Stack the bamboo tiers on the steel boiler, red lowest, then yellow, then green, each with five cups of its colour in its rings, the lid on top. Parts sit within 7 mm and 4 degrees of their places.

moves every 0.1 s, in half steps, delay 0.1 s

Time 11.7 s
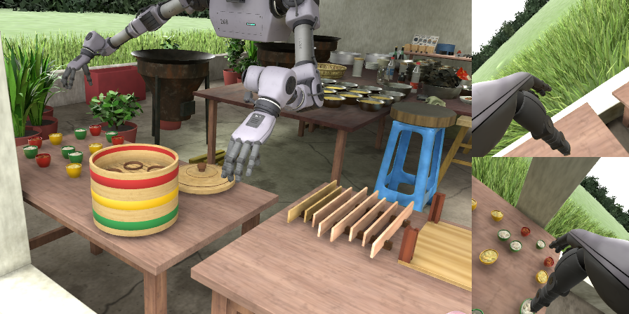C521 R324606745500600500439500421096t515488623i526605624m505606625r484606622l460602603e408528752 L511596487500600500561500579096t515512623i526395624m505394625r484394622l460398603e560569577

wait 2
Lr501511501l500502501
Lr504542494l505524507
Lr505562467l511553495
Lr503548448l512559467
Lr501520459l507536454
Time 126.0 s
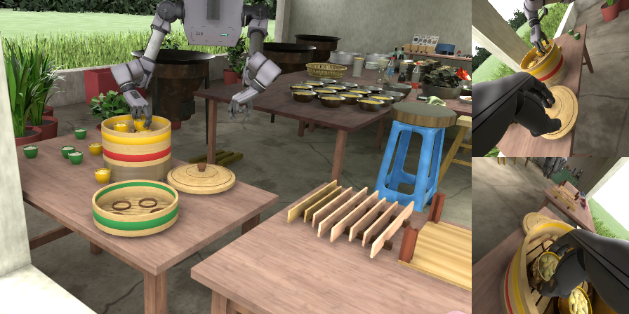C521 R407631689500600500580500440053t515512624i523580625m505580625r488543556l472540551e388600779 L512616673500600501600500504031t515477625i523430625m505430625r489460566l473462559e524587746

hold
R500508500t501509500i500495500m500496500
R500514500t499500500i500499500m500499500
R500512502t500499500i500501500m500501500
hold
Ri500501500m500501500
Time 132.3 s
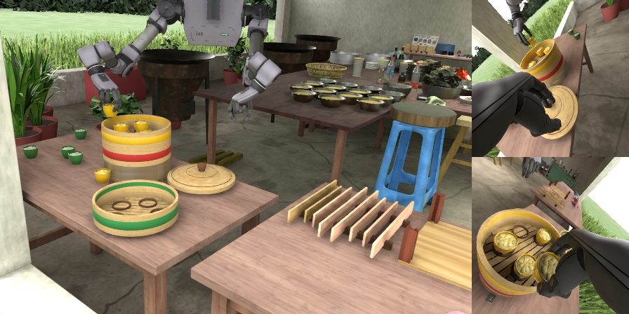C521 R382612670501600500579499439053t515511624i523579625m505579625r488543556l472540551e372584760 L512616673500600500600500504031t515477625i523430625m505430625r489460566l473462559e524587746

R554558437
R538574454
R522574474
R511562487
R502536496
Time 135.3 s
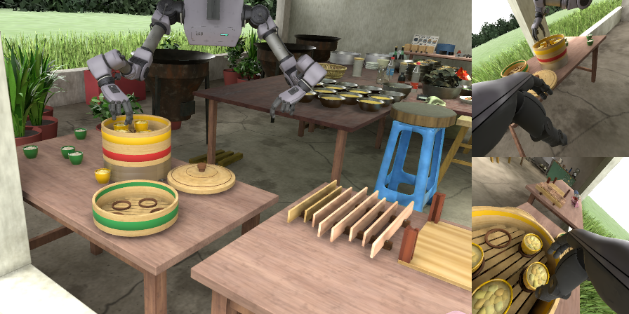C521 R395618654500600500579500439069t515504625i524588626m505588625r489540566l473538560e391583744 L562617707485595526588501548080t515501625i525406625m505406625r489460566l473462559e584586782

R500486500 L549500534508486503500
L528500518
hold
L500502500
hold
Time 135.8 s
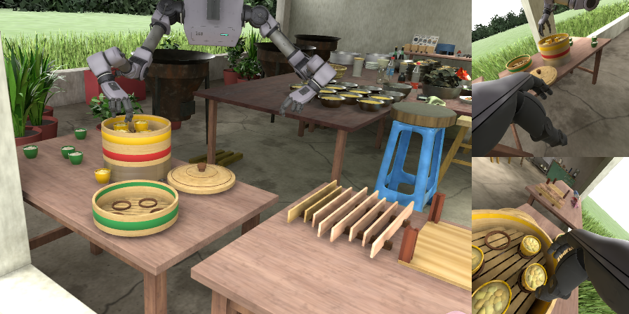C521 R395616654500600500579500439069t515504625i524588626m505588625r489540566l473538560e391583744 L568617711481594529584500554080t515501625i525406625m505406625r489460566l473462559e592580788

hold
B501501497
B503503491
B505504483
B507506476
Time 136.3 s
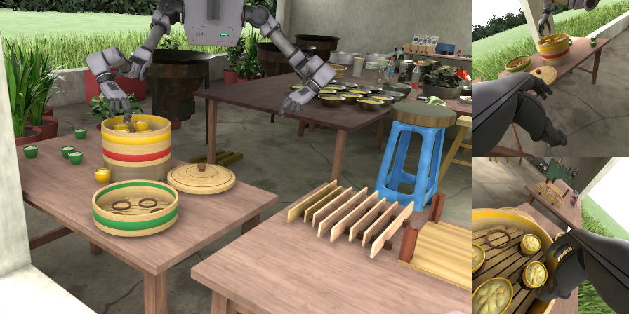C521 R392616655500600500578500437069t515504625i524588626m505588625r489540566l473538560e390583745 L567617708482594529586500551080t515501625i525406625m505406625r489460566l473462559e592580784

B508508469
B510510462
B512512457
B514513451
B516514445
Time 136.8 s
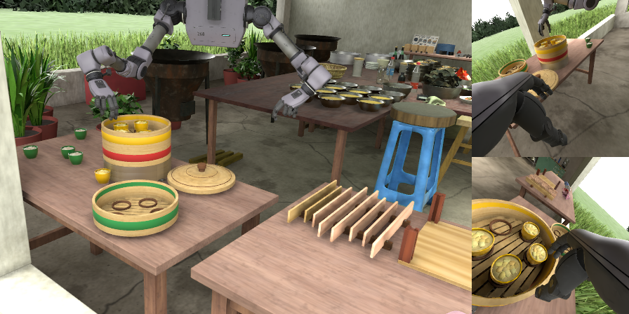C521 R378616662500600500569500428069t515504625i524588626m505588625r489540566l473538560e388583750 L558617693486594531592500540080t515501625i525406625m505406625r489460566l473462559e593580768

B518515440
B519517435
B520518431
B521519426
B522519422
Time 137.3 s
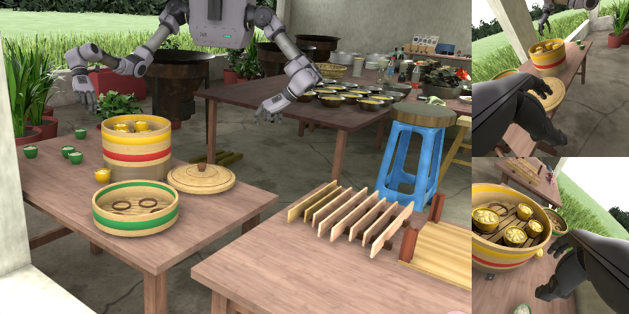C521 R352616681500600499548499412069t515504625i524588626m505588625r489540566l473538560e384583764 L534617663495594534599500515080t515501625i525406625m505406625r489460566l473462559e586580724

B523520419
B525521417
B525521416
B526522413
B525522412
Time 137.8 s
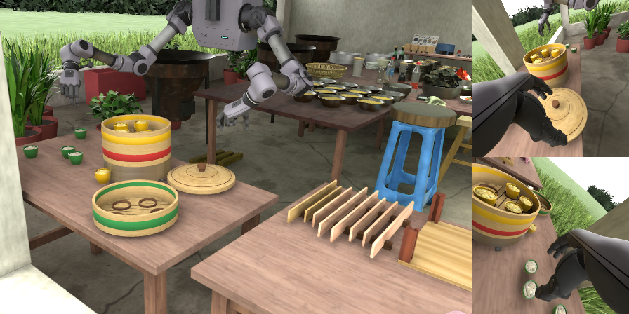C521 R331616707500600499522499403069t515504625i524588626m505588625r489540566l473538560e384583777 L501617640504594534599500487080t515501625i525406625m505406625r489460566l473462559e571580689

B525521414
B525521415
B525521416
B524521418
B523520420
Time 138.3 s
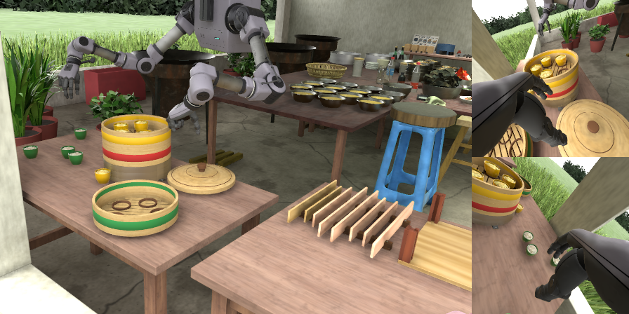C521 R316616747500600499487499401069t515504625i524588626m505588625r489540566l473538560e391583796 L453617626516594530589500454080t515501625i525406625m505406625r489460566l473462559e531580644

B522519422
B522519424
B521519427
B520518432
B519516436
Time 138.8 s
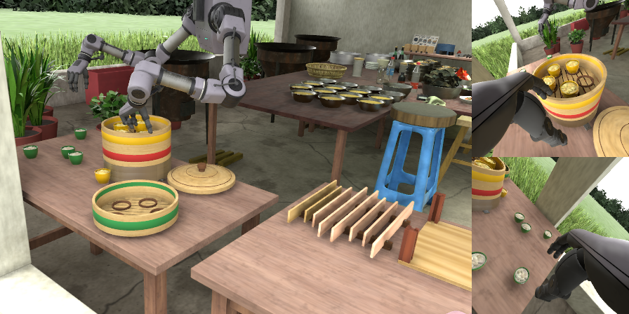C521 R314616777500600499463499407069t515504625i524588626m505588625r489540566l473538560e398583805 L417617626523594526575500433080t515501625i525406625m505406625r489460566l473462559e501580627

B517514442
B514513449
B513512453
B511511460
B510509466
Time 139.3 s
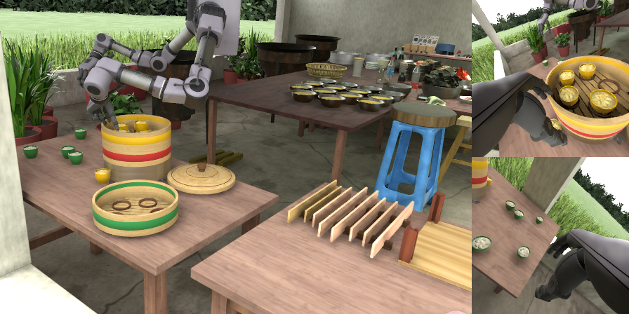C521 R318616803500600499445499417069t515504625i524588626m505588625r489540566l473538560e407583813 L387617634527594520559500419080t515501625i525406625m505406625r489460566l473462559e465580616

B507507473
B505505480
B503504487
L500500500 B502502494
hold
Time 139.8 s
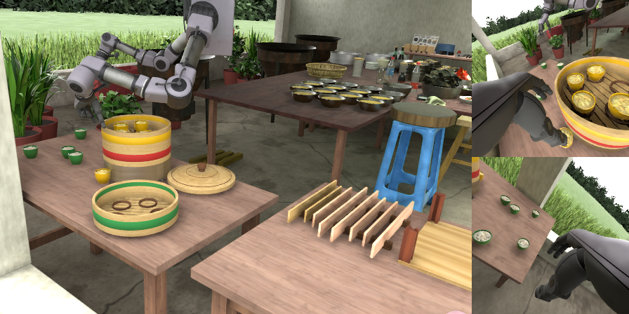C521 R321616811500600500439499421069t515504625i524588626m505588625r489540566l473538560e410583815 L378617637529594518554500416080t515501625i525406625m505406625r489460566l473462559e455580614

hold
hold
hold
hold
hold
L500528500
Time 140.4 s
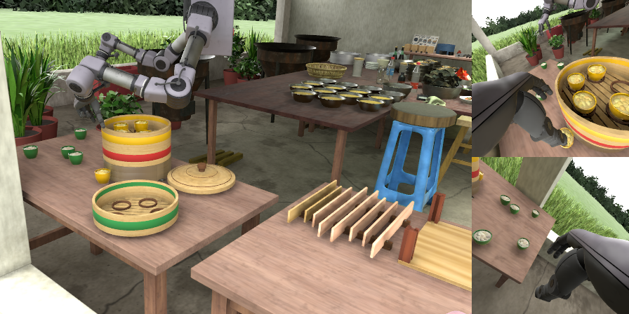C521 R321616811500600500439500421069t515504625i524588626m505588625r489540566l473538560e410583815 L378617637528594518554500416080t515501625i525406625m505406625r489460566l473462559e455580614

L500558500
L500584502
L500596500
L500604500
L500602500
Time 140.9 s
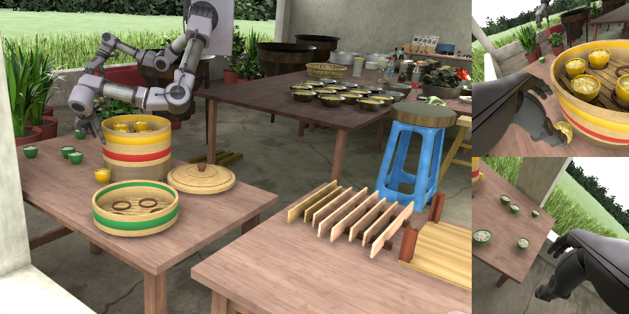C521 R321616811500600500439500421069t515504625i524588626m505588625r489540566l473538560e410583815 L378638637529594519554501416080t515501625i525406625m505406625r489460566l473462559e453589624

L500598500
L500590500
L500576500498500500500
L502556500
L500530500
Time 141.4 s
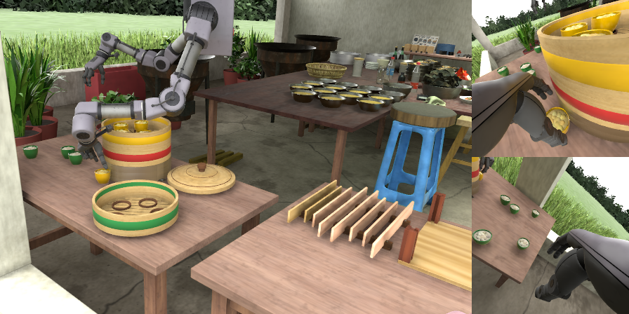C521 R321616811500600500439500421069t515504625i524588626m505588625r489540566l473538560e410583815 L378659637529594519554500416080t515501625i525406625m505406625r489460566l473462559e448593633

L500510498
L500500498
hold
L500502500i500502500m500501500
L500522498t500497500i499506500m500505500
L500540498t500493500i499509500m500508500
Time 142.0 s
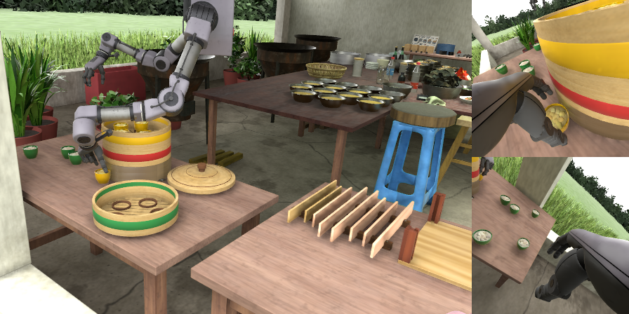C521 R321616811500600500439500421069t515504625i524588626m505588625r489540566l473538560e410583815 L378662637529594518554500416080t515501625i525406625m505406625r489460566l473462559e446594635

L498542500t500490500i499510500m500510500
L498532502t500490500i499510500m500511500
L500516500t500491500i500505500m500511500
L502506500t500491500i500505500m500505500
Lt500500499i500502500m500501500
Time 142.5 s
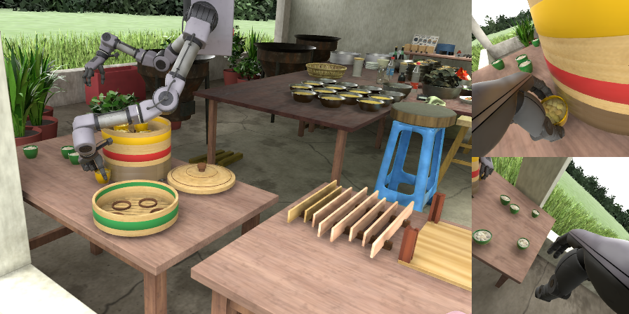C521 R321616811500600500439500421069t515504625i524588626m505588625r489540566l473538560e410583815 L378670637529594518554500416055t515490625i524419625m505420626r489460566l473462559e441594638

L502500500t500494500i500505500m500504499r500500498l500500499
L502494500t501487499i499508499m500508498r500500497l500500497
L502484500t501483499i499508499m500508498r500500497
L500462500t501481498i499510499m500509498r500500497l500500498
L498440500m500509498r500500497l500500498
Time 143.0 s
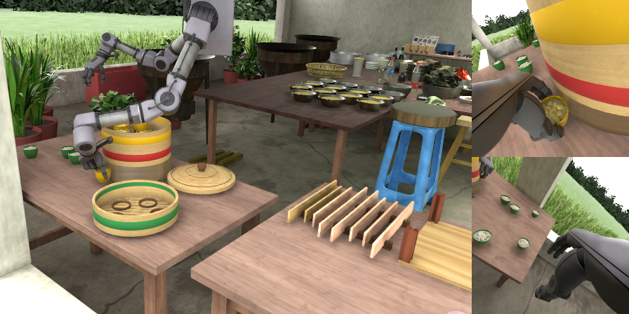C521 R321616811500600500439500421069t515504625i524588626m505588625r489540566l473538560e410583815 L378666637529594518554500416053t515489625i523421625m505422625r489460562l473462556e444594636

L498414498r500500497l500500498
L500402498r500500497l500500498
L500394500
L500394500r500499498l500499498
L500394500
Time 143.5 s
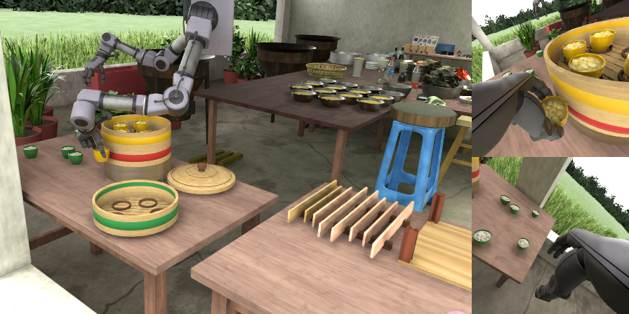C521 R321616811500600500439500421069t515504625i524588626m505588625r489540566l473538560e410583815 L378641637528594518554500416053t514489625i523421625m505422625r489460558l473462553e453590626

L500394500
L500398500t502482498r500499499l500499498
L498406500
L498422500
L500442500r500499499l500499500
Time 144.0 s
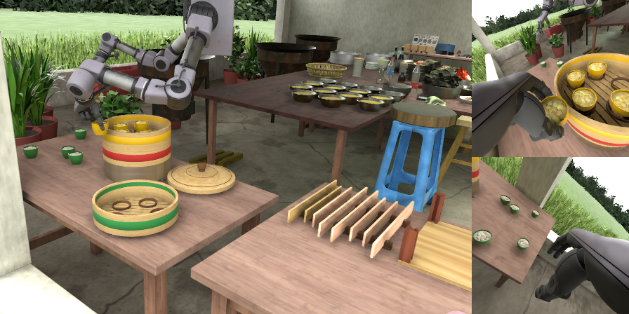C521 R321616811500600500439500421069t515504625i524588626m505588625r489540566l473538560e410583815 L378616637529594518554500416053t515489625i523421625m505422625r488458557l472460551e455579613

L500468500
L500488500
hold
hold
B499499500
B494493500
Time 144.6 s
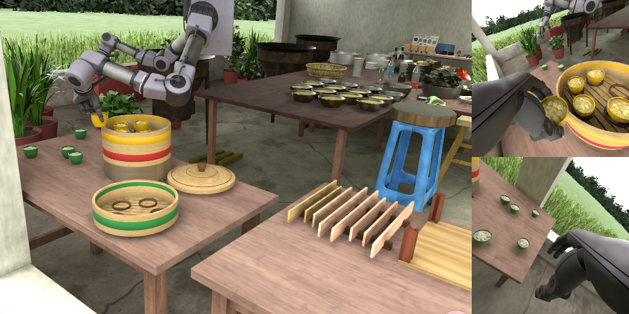C521 R321616811500600500439500421069t515504625i524588626m505588625r489540566l473538560e410583815 L378612637529594518554500416053t515489625i523421625m505422625r488457556l472459551e455577611

B485482500
B475470501
B468462501
B467460500
B470464500
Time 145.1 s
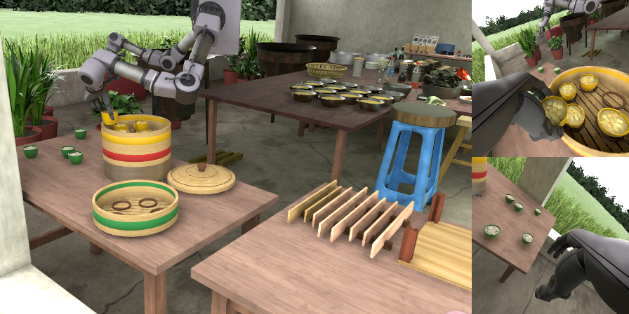C521 R332616825500600500439500421069t515504625i524588626m505588625r489540566l473538560e422583831 L389612651529594518554500416053t515489625i523421625m505422625r488457556l472459551e467577627

B477473500
B487485501
hold
hold
hold
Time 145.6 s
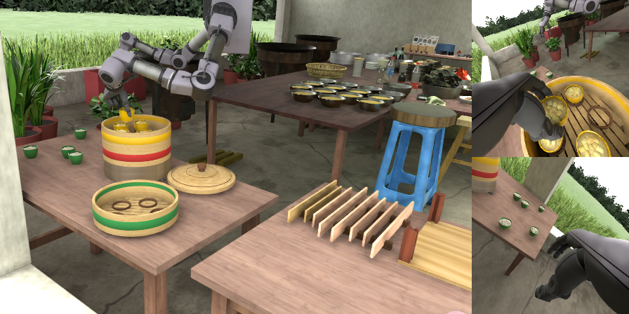C521 R340616835500600500439500420069t515504625i524588626m505588625r489540566l473538560e429583839 L397612661529594518554500416053t515489625i523421625m505422625r488457556l472459551e474577636

hold
hold
hold
hold
hold
